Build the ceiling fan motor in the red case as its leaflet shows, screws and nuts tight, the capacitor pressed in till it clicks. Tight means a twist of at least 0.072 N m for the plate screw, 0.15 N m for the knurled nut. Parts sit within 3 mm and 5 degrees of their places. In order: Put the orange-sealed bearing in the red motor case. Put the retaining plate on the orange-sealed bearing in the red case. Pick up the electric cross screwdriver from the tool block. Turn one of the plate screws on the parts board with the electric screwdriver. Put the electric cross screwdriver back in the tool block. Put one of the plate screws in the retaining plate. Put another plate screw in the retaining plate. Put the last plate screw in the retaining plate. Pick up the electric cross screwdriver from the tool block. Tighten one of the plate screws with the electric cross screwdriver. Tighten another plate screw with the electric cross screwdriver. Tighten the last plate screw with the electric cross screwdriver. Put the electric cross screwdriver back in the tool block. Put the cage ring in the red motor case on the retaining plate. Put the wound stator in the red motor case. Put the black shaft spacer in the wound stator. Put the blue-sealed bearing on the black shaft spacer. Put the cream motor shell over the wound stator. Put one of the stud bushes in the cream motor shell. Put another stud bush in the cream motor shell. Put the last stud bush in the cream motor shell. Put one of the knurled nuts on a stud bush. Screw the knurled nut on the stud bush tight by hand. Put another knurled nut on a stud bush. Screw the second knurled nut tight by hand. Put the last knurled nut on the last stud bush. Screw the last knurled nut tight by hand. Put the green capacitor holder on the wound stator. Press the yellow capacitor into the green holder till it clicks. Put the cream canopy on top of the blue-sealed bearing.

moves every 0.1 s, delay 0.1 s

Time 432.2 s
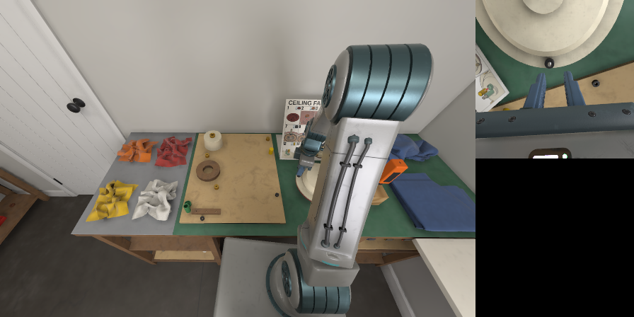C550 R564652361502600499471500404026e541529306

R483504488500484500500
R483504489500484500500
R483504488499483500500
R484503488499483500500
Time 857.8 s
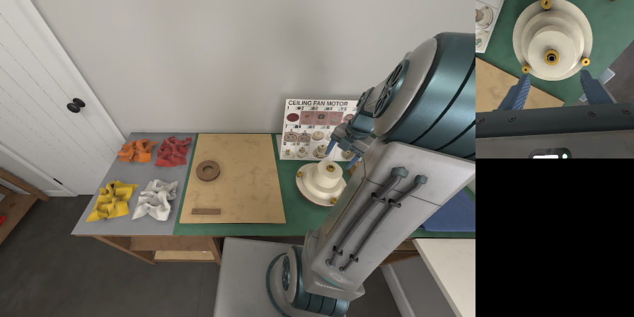C550 R588620351502600501558500419073e546521286

R484478469
R486483473499500501500
R490488482
R494493489
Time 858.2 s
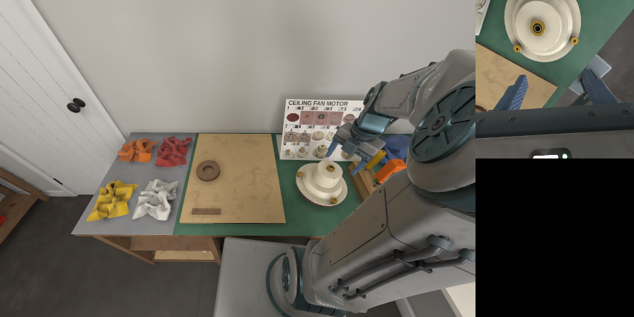C550 R581611339502600501558500419080e542518268

R497496495
hold
hold
hold
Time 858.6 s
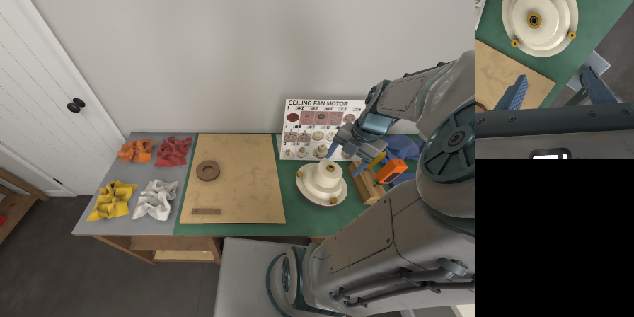C550 R580609337501600501558500419080e541518264

hold
hold
hold
hold
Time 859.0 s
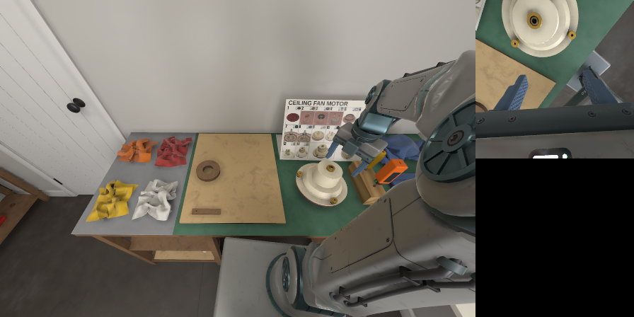C550 R580609337501600501558500419080e541518264

hold
hold
hold
hold
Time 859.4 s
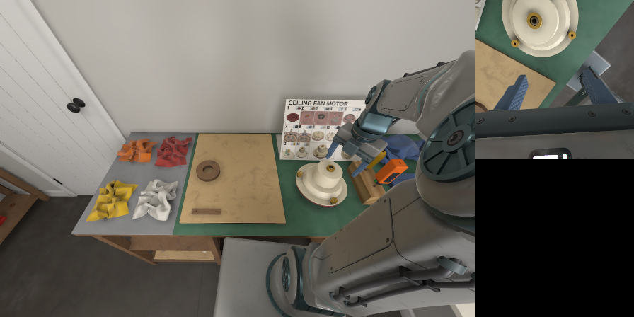C550 R580609337501600501558500419080e541518264

done
